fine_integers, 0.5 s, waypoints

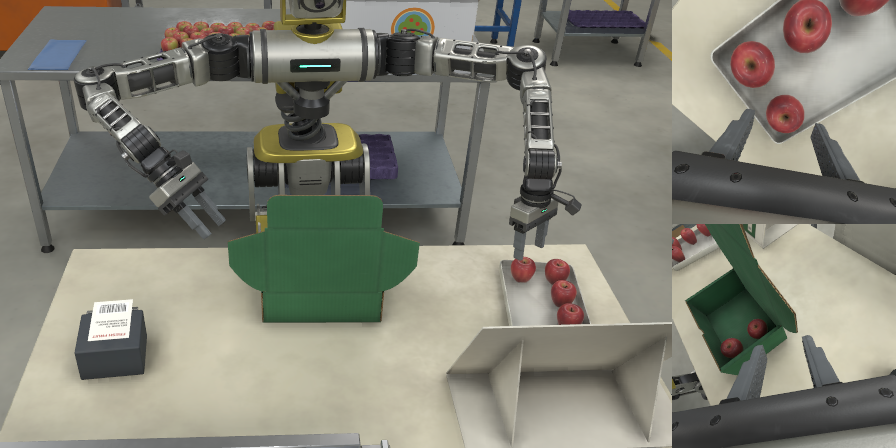R 517 -245 227, 38 61 -70, 85 -53 0, 42. L 471 452 95, 8 4 -100, 55 -84 0, 66. Base. Camera 1730 -169 1062, -81 12 -57, 12 99 3
51691,-24532,22657,-22641,-12566,-9580,4227,47081,45237,9519,-29869,-8936,-1351,6633,0,0,0

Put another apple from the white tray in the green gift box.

51691,-24529,22651,-22641,-12566,-9579,4227,47341,45149,2750,-29865,-8931,-1358,6633,2,-1,-1
